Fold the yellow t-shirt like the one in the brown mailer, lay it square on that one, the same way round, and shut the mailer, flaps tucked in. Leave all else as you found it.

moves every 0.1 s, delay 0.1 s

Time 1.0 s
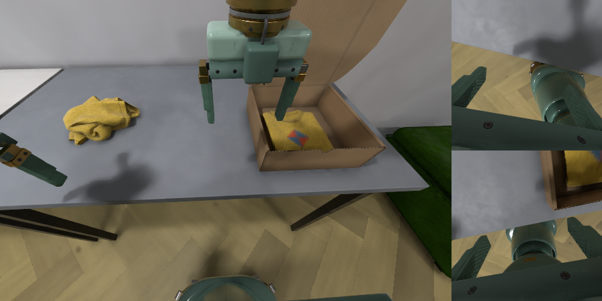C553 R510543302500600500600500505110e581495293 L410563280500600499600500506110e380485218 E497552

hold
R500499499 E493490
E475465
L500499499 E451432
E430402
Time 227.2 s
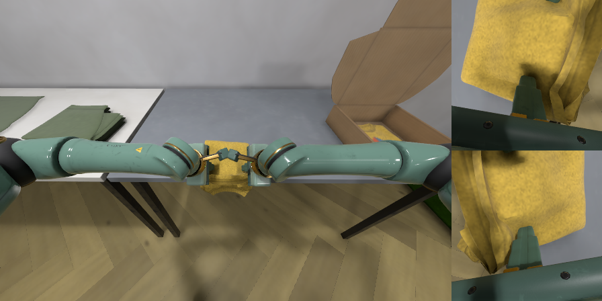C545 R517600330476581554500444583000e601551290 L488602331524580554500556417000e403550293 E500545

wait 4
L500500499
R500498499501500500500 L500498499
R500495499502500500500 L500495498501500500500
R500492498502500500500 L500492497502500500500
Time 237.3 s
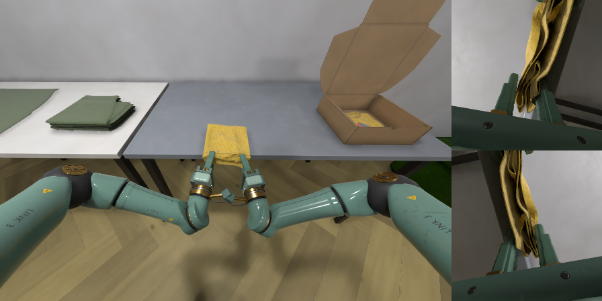C545 R516602345479486597500401485024e588572289 L489601345521486597500599515026e417569293 E500545

R500503501499500500490 L500503501
R500504500499500500494 L500504501499500500492
R500503500 L500504500e503498502
R500503500499500500500 L500504500499500500500e503498502
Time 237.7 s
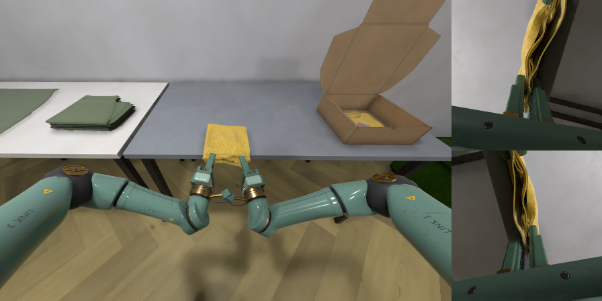C545 R516604346479488597500401488008e588573289 L489603345521488597500599512008e417569293 E500545

R500504501 L500503501499500500500
R500504501498500499500 L500503501499500500500
R500503500 L500502500499500500500
R500502500499500500500
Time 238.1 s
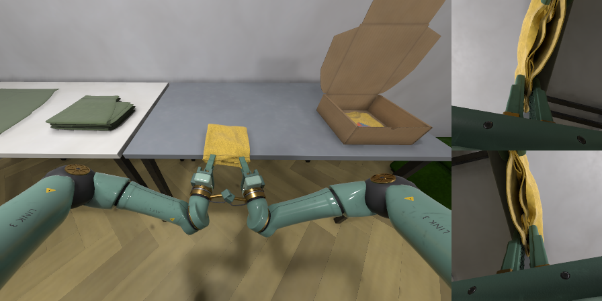C545 R516605346479489597500401489009e588573289 L489604345521489597500599511008e418569293 E500545

hold
hold
hold
R500500500 L500499500
R500495500497500500500 L500495500498500500500
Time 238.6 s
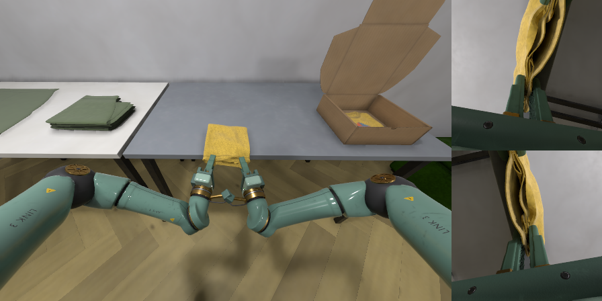C545 R516605346479489597500401489009e588573289 L489604345521490597500599511008e418569293 E500545

R500490500495500500500 L500490500496500500500
R500486500494500500500 L500487500495500500500
R500485500495500500500e506485505 L500488499495500500500
R500484499495500500500 L500488499495500500500
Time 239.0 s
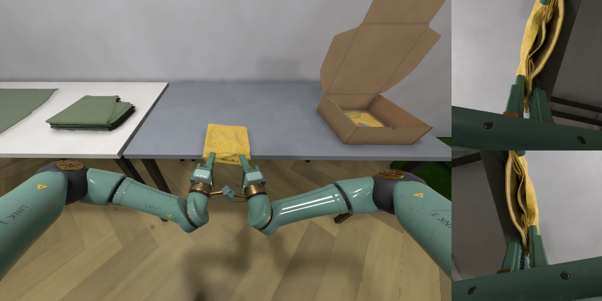C545 R516600346479496598500400496008e590568290 L489600345521496598500600504008e415565294 E500545

R500484500495500500500 L500487500495500500500
R501481502491500500500 L500482502491500500500
R501478504487500500500 L500478503487500500500e492472505
R500476505485500499500 L500476503485500500500e492467505
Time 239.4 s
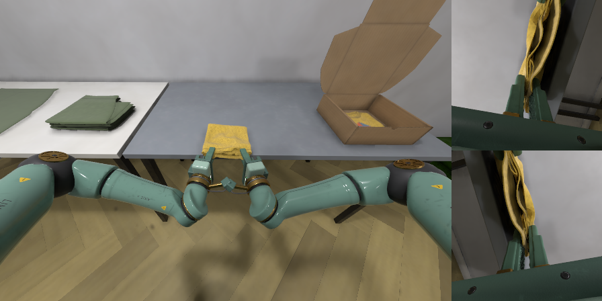C545 R516592346479508597500400509008e594561292 L489593346521509597500600491008e412557295 E500545

R500476505484500499500 L501476503484500500500e492467504
R500476504484500500500 L501476503484500500500e492466503
R500476503484501500500 L501475503484500500500
R500476502484501500500e502466503 L500475501484500500500
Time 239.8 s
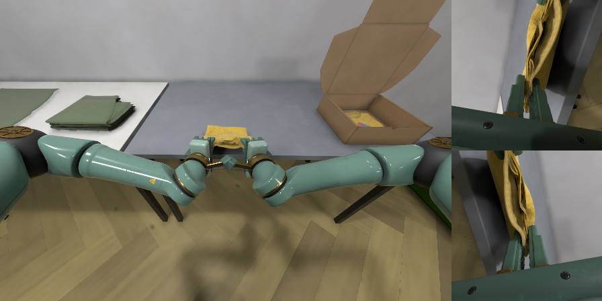C545 R516582348480530593500405531008e597548293 L489583348520531593500595469008e409543296 E500545

R500476499484500500500 L500475499484500499500
R501476498484500499500 L500475497484500499500
R501476498483500499500 L500476497484500500500
R501476498483500500500 L500476497484500500500
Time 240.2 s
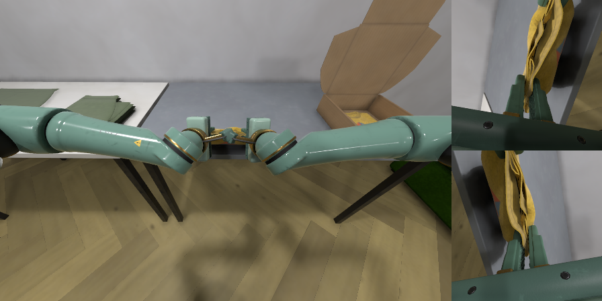C545 R516571348479554582500416555008e598534293 L489572347521553582500584445008e407531295 E500545

R500476497484500500500 L500476496484500500500
R500478492486500500500 L501477491485501500500
R500481486487500500500 L500480486487501500500
R501482484487501500500 L500482483488500500500e500475493
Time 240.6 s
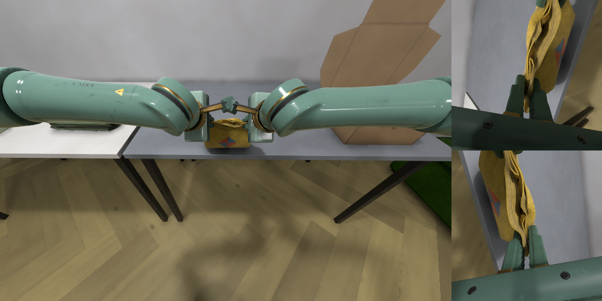C545 R516562344479569569500429570008e598523292 L489563343521569569500571430008e406520293 E500545

R500482484488501499500 L500482483488500500500e501476493
R500482484488500499500 L500481483488500500500e501481494
R500483483488500500500 L500483482488500500495e500484495
R500487477490500500500 L500488477490500500500
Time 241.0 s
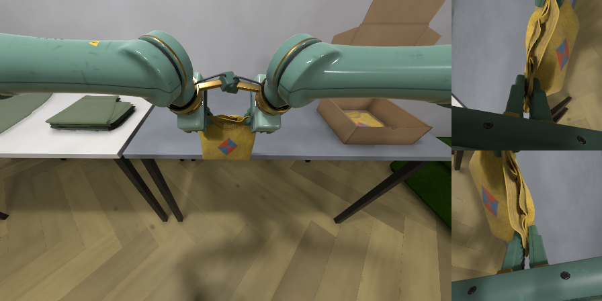C545 R516555337479580557500442581008e597515290 L489556336521579557500558419006e407511290 E500545

R501493470493500500500 L501493470492500500500
R501497467494500500500 L500496467494500500500
R500497467494500500500 L500497467494500500500
R500497467493500500500 L500498467493500500500
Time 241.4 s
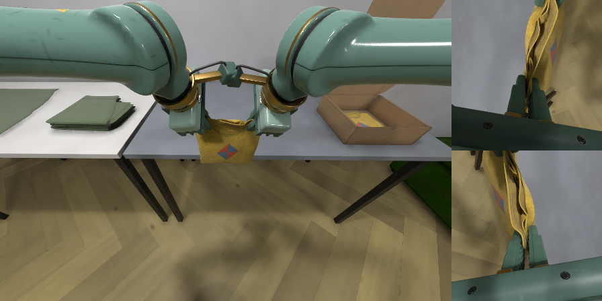C545 R516554325479584550500448586008e599510287 L489555325521584551500552414006e406506288 E500545

R500496467493500500500 L500497466493500500500
R500496467494500499500 L500497466494500501500
R500497467494500499500 L500497467494500501500
R500499470495500500500 L500498471494500500500
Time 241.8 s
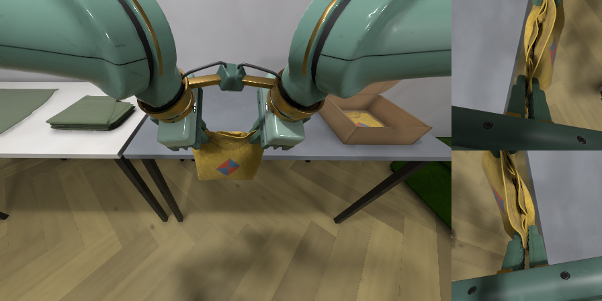C545 R516553310479588542500457590008e599504284 L489554309521588542500543410006e406501285 E500545

R500500474495500500500 L500500474495500500500
R500500476495500500500 L500500476495500500500
R500499476496500500500 L500500476495500500500
R500499476496500500500 L500500475495500500500
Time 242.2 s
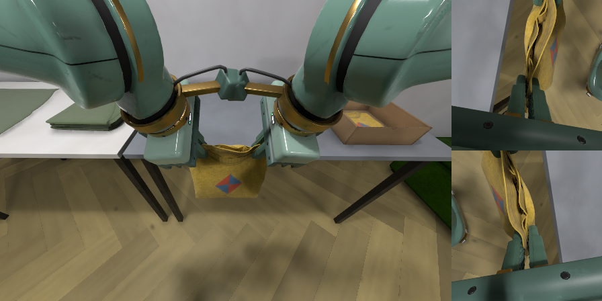C545 R516553300479591537500462593008e599501282 L489554299521591537500538407006e405498282 E500545

R500499477496500500500 L500500476496500500500
R500500481 L500500481
R500500485 L500500485
R500500487 L500500487
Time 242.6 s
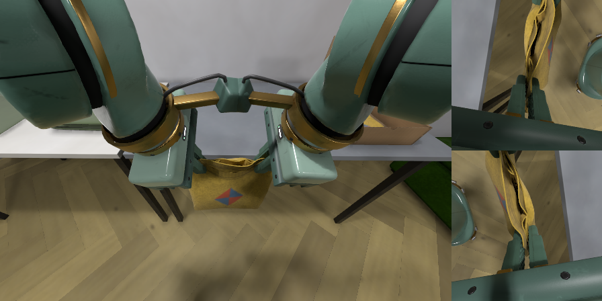C545 R516553292479592534500465594008e599498280 L489554292521591535500535406006e406495281 E500545

R500500489 L500500489
R500499493 L500500493499500500500
R500499497499500500500
hold
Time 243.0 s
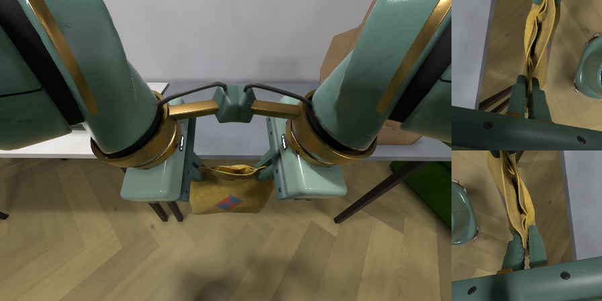C545 R516553290479592534500465594008e599497280 L489554289521592534500535406006e406494280 E500545

L500499499
hold
hold
hold
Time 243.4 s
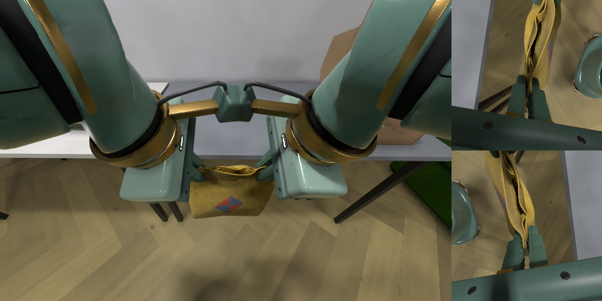C545 R516553290479592533500466594008e599497280 L489554289521592534500535406006e406494280 E500545

hold
hold
hold
hold
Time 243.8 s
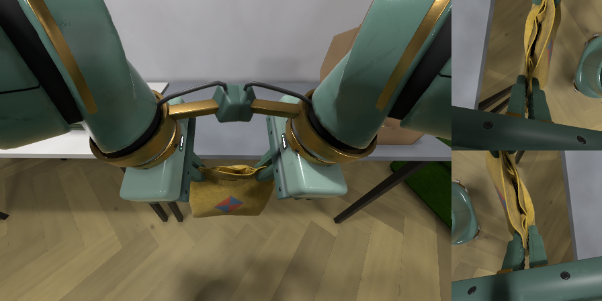C545 R516553290479592533500466594008e599497280 L489554289521592534500535406006e406494280 E500545

hold
hold
hold
hold
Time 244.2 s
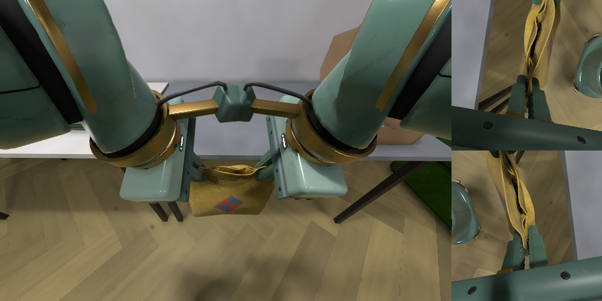C545 R516553290479592533500466594008e599497280 L489554289521592534500535406006e406494280 E500545

hold
hold
hold
hold
R500498499 L500498499
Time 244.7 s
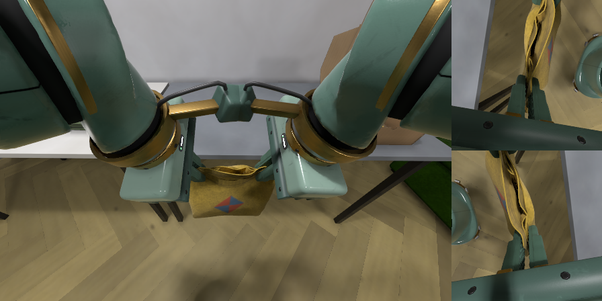C545 R516553290479592533500466594008e599497280 L489554289521592534500535406006e406494280 E500545

R500493499e499491495 L500493499e500493496
R500485498501500500500e500483492 L500485498e500485493
R500478497e500478491 L500477497e500479491
R500473497e500476490 L500473497e499476490
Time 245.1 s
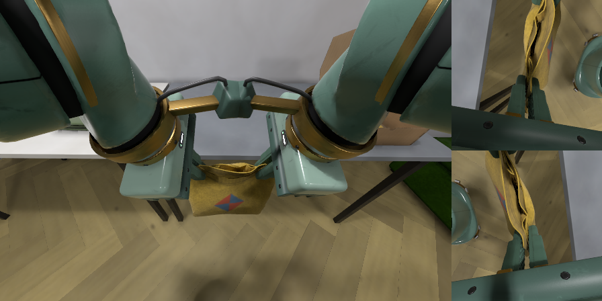C545 R516552292479592534500465594008e599496279 L489553291521592534500535406006e406493280 E500545

R500470499e501475489 L500470499500500500500e499475489
R500471500e501476490 L500471500e499477490
R500476500e500479492 L500476500e499479492
R500479500e500481494 L500479500e500481494
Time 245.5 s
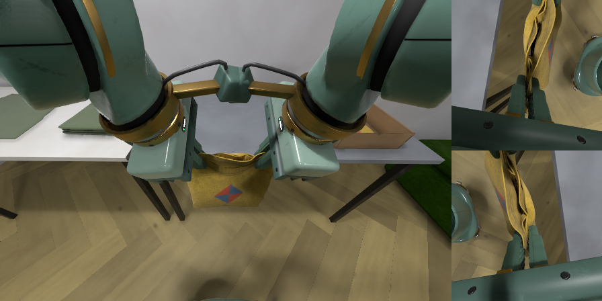C545 R516551297479592534500465594008e599496280 L489552296521592534500535406006e406493281 E500545

R500480500e500481495 L500479500e500481494
R501478499e500480494 L500478500e499480494
R500477499e500479494 L500477499e499480494
R500477500e500480494 L500477500e500480495
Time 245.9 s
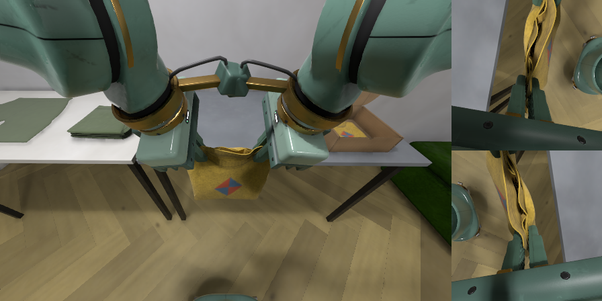C545 R516551301479592534500465594008e599498282 L489552301521592534500535406006e406494283 E500545

R500480501e499481496 L500480501e500482496
R500486501e499484498 L500486501e500484498
R500493501 L500493500e500490499
L500498500499500500500
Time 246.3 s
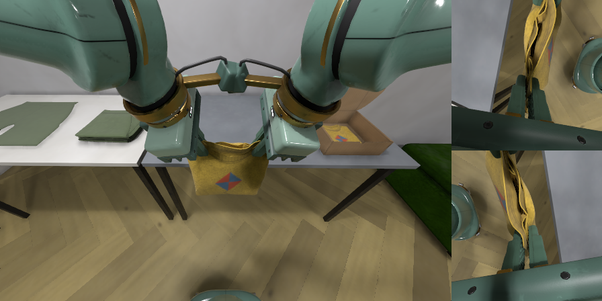C545 R516554305479592534500465594008e599500285 L489555305521592534500535406006e406496285 E500545

hold
hold
hold
hold
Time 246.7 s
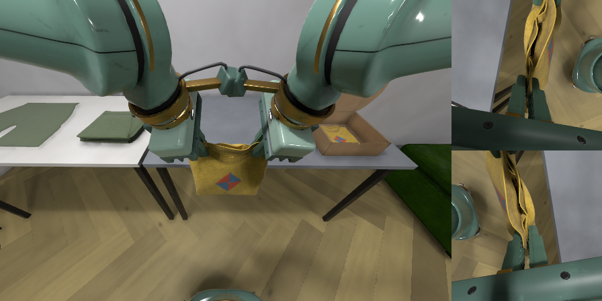C545 R516554305479592534500465594008e599500285 L489555305521592534500534406006e406497285 E500545

hold
B501498500
B503494500
R501499500499500500500 B505489500
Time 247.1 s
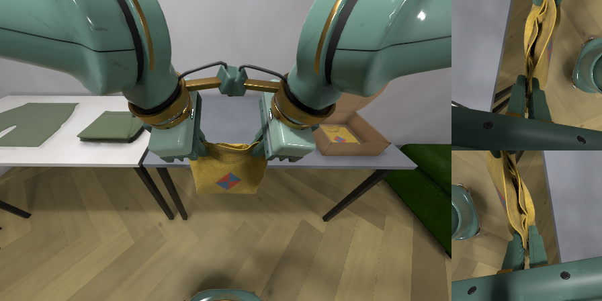C545 R516554305479592534500465594008e600500285 L489555305521592534500534406006e407497285 E500545

R502500500 B508484500
B510480500
B513475500
B515471500
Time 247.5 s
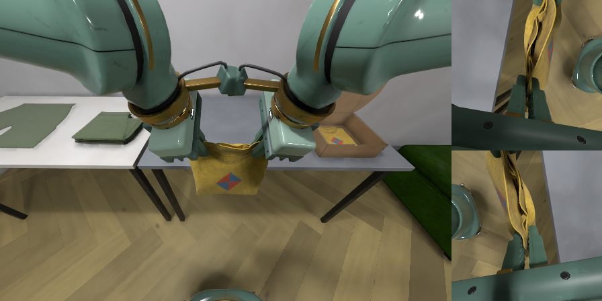C545 R516554305479592533500466594008e600500285 L489555305521592534500535406006e406497285 E500545

B517467501
B519462500
B520458500
B522455500
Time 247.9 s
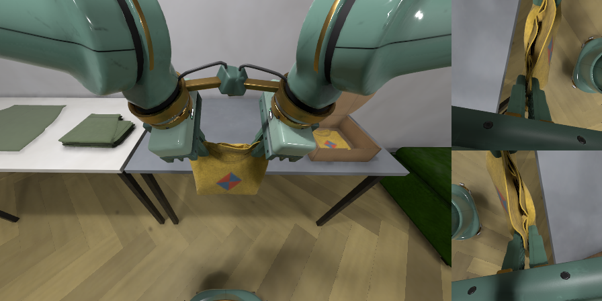C545 R516554305479592533500466594008e599500285 L489555305521592534500534406006e406497285 E500545

B524452500
B526450500
B527447501
B528444501
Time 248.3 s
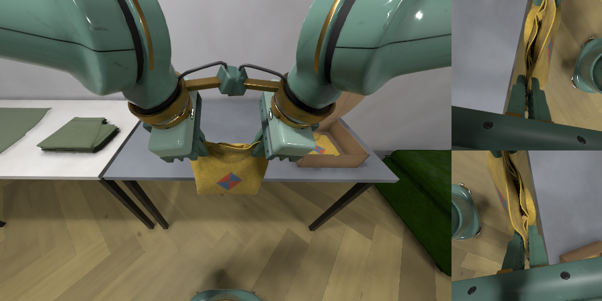C545 R516554305479592533500466594008e602500286 L489555305521592534500535406006e409497286 E500545

B528442500
B529442500
B530441500
B530440500
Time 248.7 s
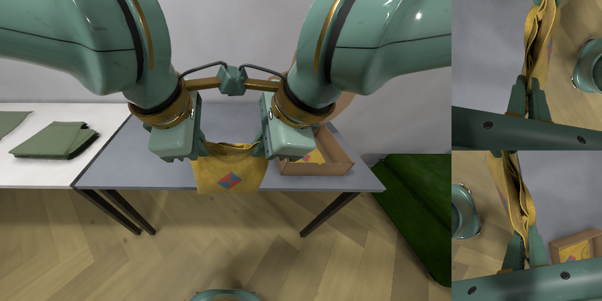C545 R516554305479592533500466594008e602500286 L489555305521592534500535406006e409497287 E500545

B530439501
B531439501
B530440500
B529442500
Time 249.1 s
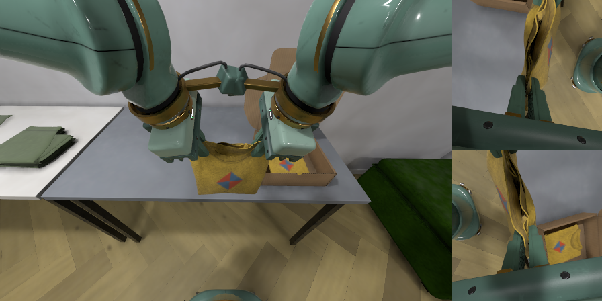C545 R516554305479592533500466594008e602500286 L489555305521592534500535406006e409497287 E500545

B529443500
B528444500
B527446501
B525450501
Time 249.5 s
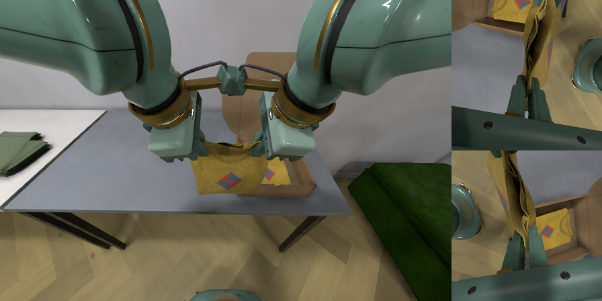C545 R516554305479592533500466594008e602500286 L489555305521592534500534406006e408497286 E500545

B524452500
B522455500
B521458500
B519463500
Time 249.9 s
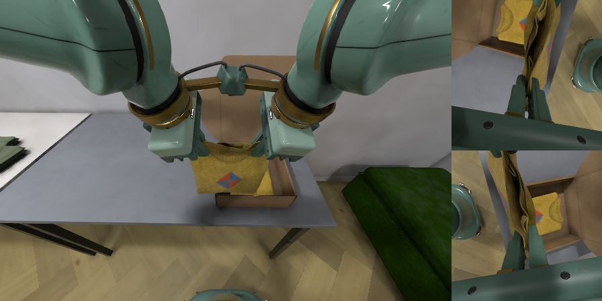C545 R516554305479592533500466594008e601500286 L489555305521592534500534406006e408497286 E500545

B517466500
R498499499 B515470500
B513475500
B510480500
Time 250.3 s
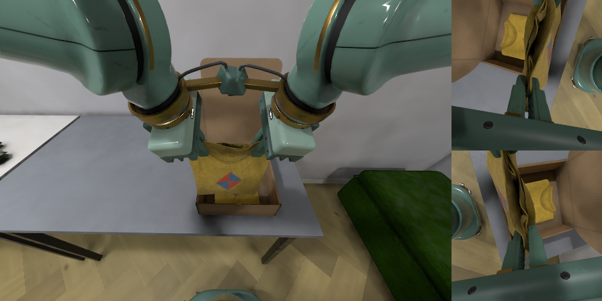C545 R516554305479592533500466594008e600500285 L489555305521592534500534406006e407497286 E500545

B508484500
B506489500
B503494500
hold
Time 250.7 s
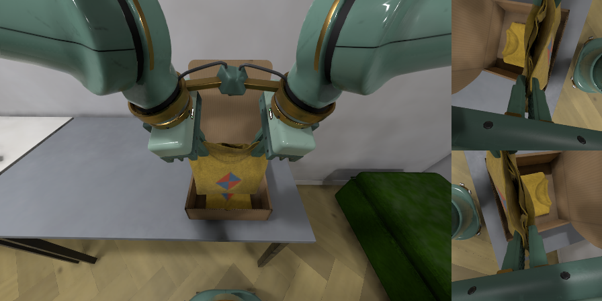C545 R516554305479592533500466594008e599500285 L489555305521592534500534406006e406497285 E500545

hold
hold
hold
hold
